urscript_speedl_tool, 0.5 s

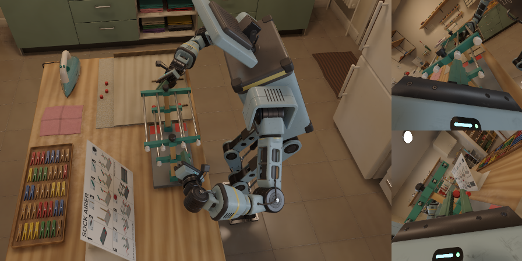R -154 1180 1268, -39 -6 -92, -69 68 25, 17. L -25 1117 843, -22 7 97, 64 76 9, 0. Base. Camera 1384, 1 76 65, 100 -2 0

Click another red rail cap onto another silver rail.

speedl(in_tool([-0.040, -0.169, -0.047, 0.63, 0.33, 0.14]), a=5) # right
rq_move(255) # right
speedl(in_tool([0.000, 0.000, 0.000, 0.00, 0.00, 0.00]), a=5) # left
rq_move(255) # left
set_base([0.000, 0.000, 0.000])
